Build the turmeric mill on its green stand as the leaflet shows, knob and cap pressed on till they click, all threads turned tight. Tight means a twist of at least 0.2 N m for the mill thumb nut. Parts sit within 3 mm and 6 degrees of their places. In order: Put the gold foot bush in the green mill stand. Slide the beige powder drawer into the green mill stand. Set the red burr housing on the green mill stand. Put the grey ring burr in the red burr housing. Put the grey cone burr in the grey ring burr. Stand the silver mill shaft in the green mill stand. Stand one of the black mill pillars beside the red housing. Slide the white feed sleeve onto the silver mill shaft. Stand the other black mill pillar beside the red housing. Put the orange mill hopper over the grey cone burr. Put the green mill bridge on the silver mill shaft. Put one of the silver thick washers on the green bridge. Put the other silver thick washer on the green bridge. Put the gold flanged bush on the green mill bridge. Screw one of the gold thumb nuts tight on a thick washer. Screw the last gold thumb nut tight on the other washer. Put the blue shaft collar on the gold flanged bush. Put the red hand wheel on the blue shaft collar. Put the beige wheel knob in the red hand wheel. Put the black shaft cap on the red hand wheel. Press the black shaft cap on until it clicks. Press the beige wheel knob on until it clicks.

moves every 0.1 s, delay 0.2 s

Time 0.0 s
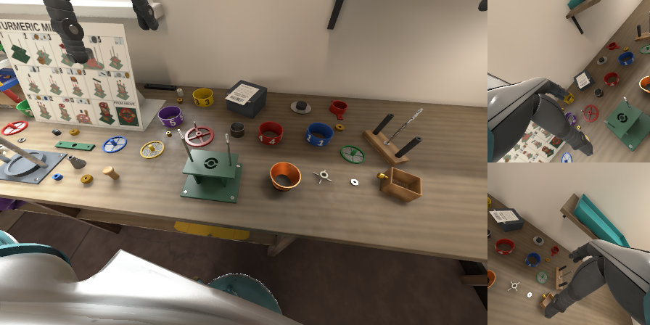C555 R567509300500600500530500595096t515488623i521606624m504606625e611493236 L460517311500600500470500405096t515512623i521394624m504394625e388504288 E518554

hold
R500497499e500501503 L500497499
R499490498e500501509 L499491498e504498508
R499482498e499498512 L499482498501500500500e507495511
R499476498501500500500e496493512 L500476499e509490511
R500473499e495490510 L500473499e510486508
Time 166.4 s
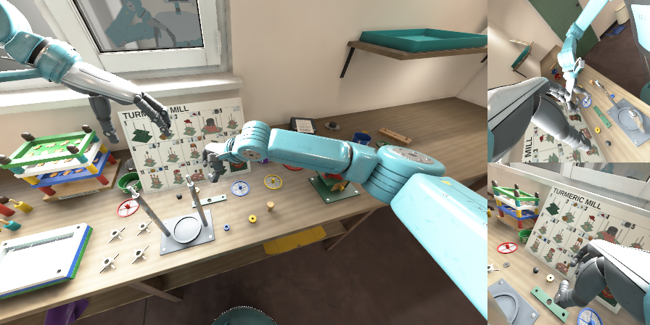C546 R470596333459590483454496589022t517522606i517573607m506543574e572559300 L443551323503600501404503473089t515508624i523398625m506409624e379542273 E500545

Lm501516469
hold
Lm500502493
Lm500500496
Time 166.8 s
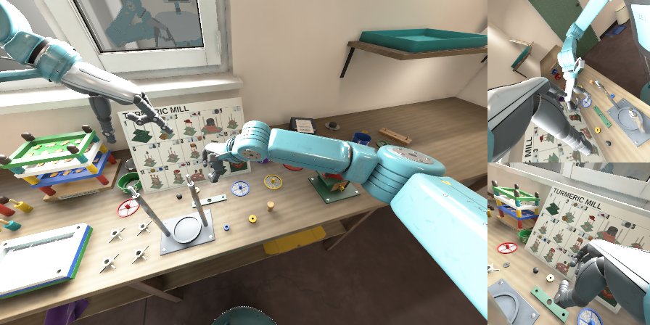C546 R470596333459590483454496589022t517522606i517573607m506543574e572559300 L443551323503600501404503473072t515512623i516394624m506456579e379542273 E500545

R501505500 L498505499t500494501i499505501
R502512499 L495513499t500489501i499511501
R504521499500500499500 L492524498t500488501i500511501
R505528499501501498500 L489532497t500489499i500513496
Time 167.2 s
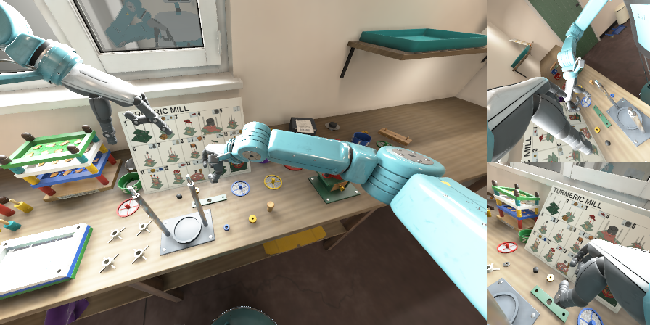C546 R470597333459590483454496589022t517522606i517573607m506543574e572559300 L442553322503600501404503473067t515509624i515398625m506457575e379542272 E500545

R506532499 L487539496t500490494i500513488
R506533498 L485544495t500488487i501514483
R505531498500500499500 L484548495t500488484i501511486
R504527498501500499500e500510496 L483549496t501491487i502510493
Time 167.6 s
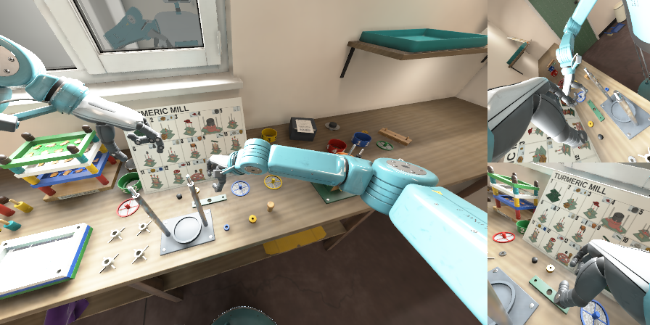C546 R472609333461590484455496589022t517522606i517573607m506543574e573565298 L438567321503600501404503473042t515494622i515416618m506456575e375547266 E500545

R502521499501501499500 L483549495t501489493i500503498
R501516500 L483549495t500497497i500505500
R500510500 L484549495t500496499i500503500
L484549496t500498500
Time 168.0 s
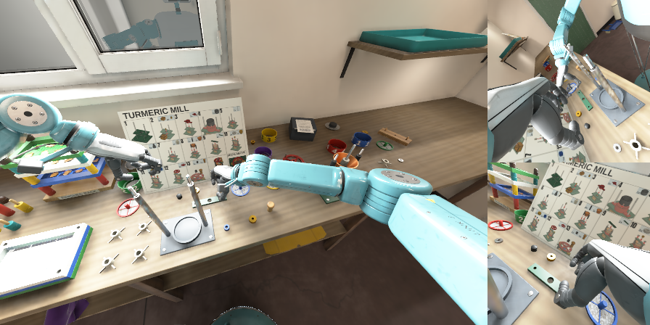C546 R474619332462591485455496589022t517522606i517573607m506543574e573570296 L431587319503600501404503473024t516481607i517426608m506456575e371552256 E500545

L485547496e497504489
R500500500 L487543496t501500500
L489537497t500500499i500503499m501500498
L491532498t500498500i500501500m501500500
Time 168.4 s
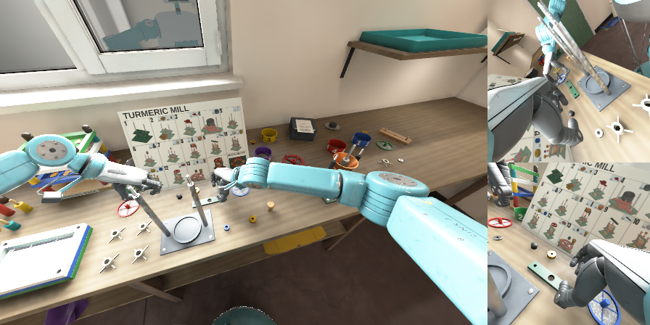C546 R474621332462591485455496589022t517522606i517573607m506543574e573571295 L424609317503600501404503473020t516478607i517429608m506456575e369555249 E500545

L494525498t500498500i500502500m500500499
L497519499i500499500m500500501
L499511499
L499505500
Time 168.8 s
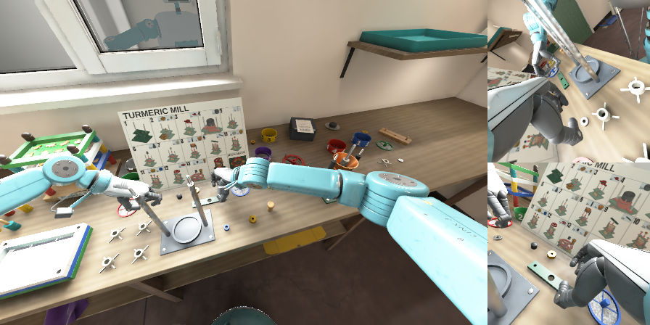C546 R474621332462591485455496589022t517522606i517573607m506543574e573571295 L421620316503600501404503473018t516477606i517431608m506456574e369558248 E500545

Li500499500
hold
hold
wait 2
L501499500
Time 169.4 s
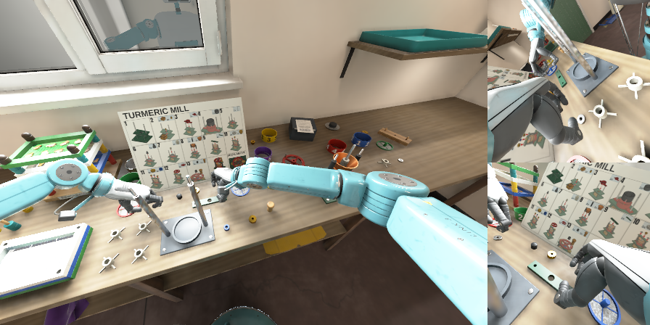C546 R474621332462591485455496589022t517522606i517573607m506543574e573571295 L420622316503600501404503473018t517477606i517430607m506456574e369559248 E500545

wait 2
R499501500
R496508498
R492515496500500499500
R490521495
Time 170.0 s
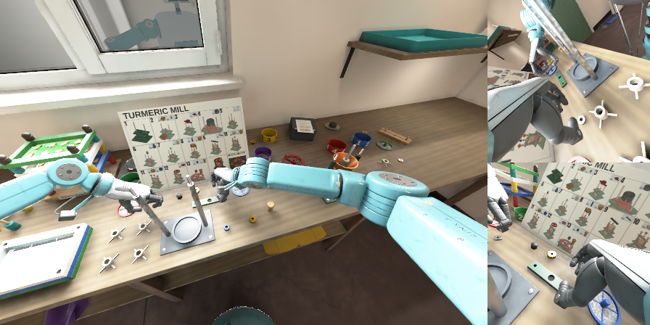C546 R474621332462591485455496589022t517522606i517573607m506543574e573571295 L421621316503600501404503473018t517477606i517430607m506456574e369559248 E500545

R490522496
R492519496
R494513497
R498508499
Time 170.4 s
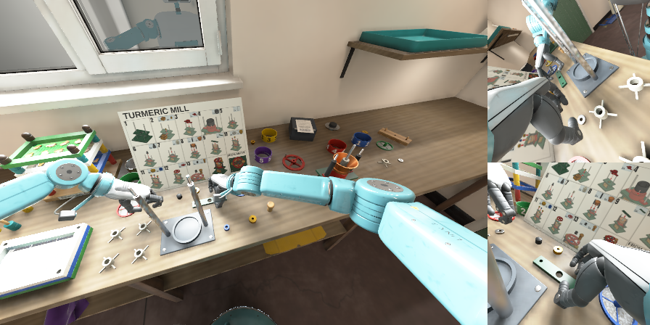C546 R470630331463591485455497589022t517522606i517573607m506543574e567577293 L421621316503600501404503473018t517477606i517430607m506456574e369559248 E500545

Rt499500500
hold
Rt499502501i500497500
Rt500504501i501495500
hold
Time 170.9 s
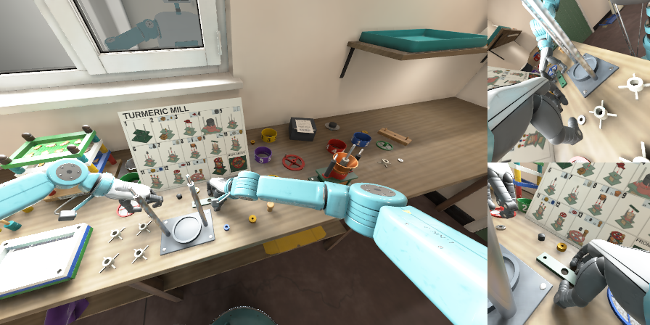C546 R469632330462591484455497589021t517522605i517573607m506543574e567578293 L421621316503600501404503473018t517477606i517430607m506456574e369559249 E500545

Ri501495501
Ri500495500
Rt499503500i500495500
Rt499503501i500495500
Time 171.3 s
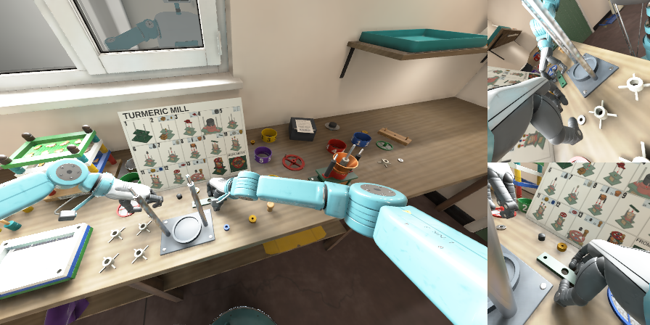C546 R469632330463591484455497589017t518524606i518568608m506543574e567578293 L421621316503600501404503473018t517477606i517430607m506456574e369559249 E500545

Rt499504500i500495500
Rt499502501i500499500
Rt499502499i500498498m500500499
Rt499505499i501495497m500500497
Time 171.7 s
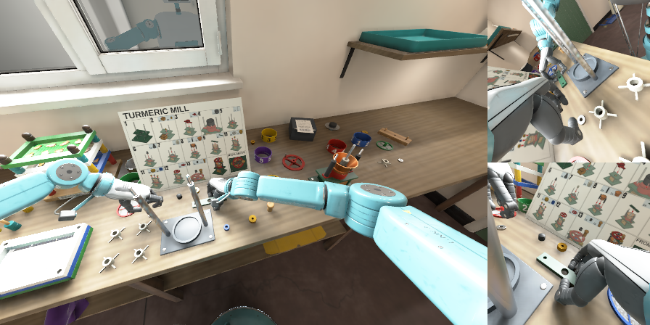C546 R469632330462591484455497589012t518526606i518562608m506543574e567578293 L421621316503600501404503473018t517477606i517430607m506456574e369559249 E500545

Rt500506498i502492496
Rm500500497
Rt500507497i502491496m500500497
Rm500500497
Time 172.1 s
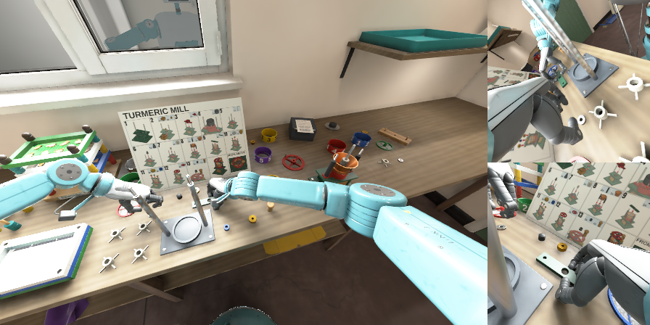C546 R469632330462591485455497589011t518528606i518563608m506543571e567578293 L421621316503600501404503473018t517477606i517430607m506456574e369559249 E500545

Rt499506498i501491496m500500497
Rm500500497
R500503500
Rm500500497 L499504501500499499500
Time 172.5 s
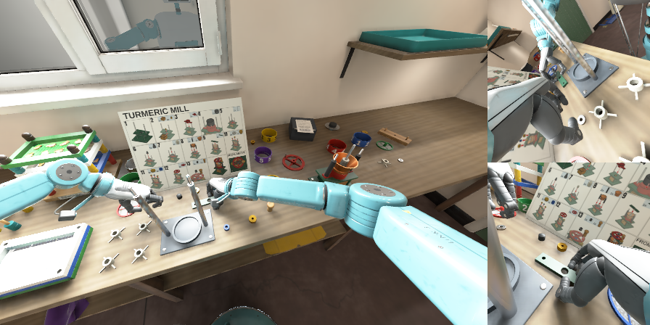C546 R469632330462591485455497589010t518529606i519563608m506544568e567578293 L421621316503600501404503473018t517477606i517430607m506456574e369559249 E500545

L498512501
L497518501
Rt500506497m500501498 L498521501
L499520500
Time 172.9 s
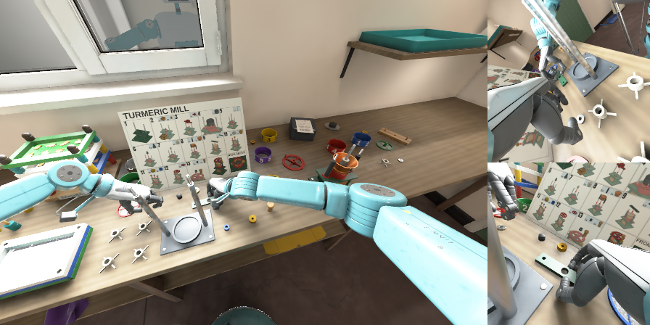C546 R469632330462591485455497589010t518529606i518563608m506544565e566578293 L420623316504600501404504473018t517477606i517430607m506456574e369559249 E500545

L500516500
L500510500
hold
hold
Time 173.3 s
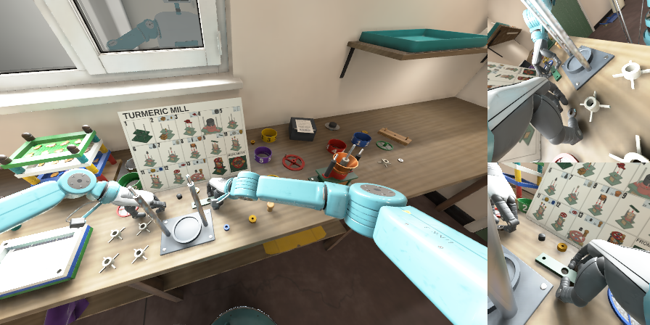C546 R469632330462591485455497589011t518529606i518563608m506545563e567578293 L420631316504600501404504473018t517477606i517430607m506456574e371563249 E500545

Lt500498500i500502500
Lt501495500i501505500
hold
Li501505500
Li500505500
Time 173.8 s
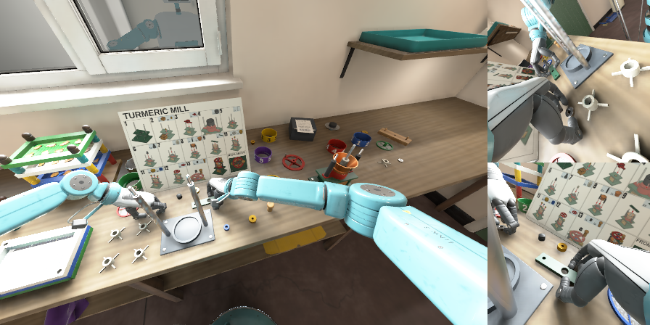C546 R469632330462591485455497589011t518529606i518564608m506545563e566578293 L420632316504600501404504473016t517475606i517431607m506456574e371563249 E500545

hold
Lt500498500i500504500
Lt500497500i500505500
Lt500497500
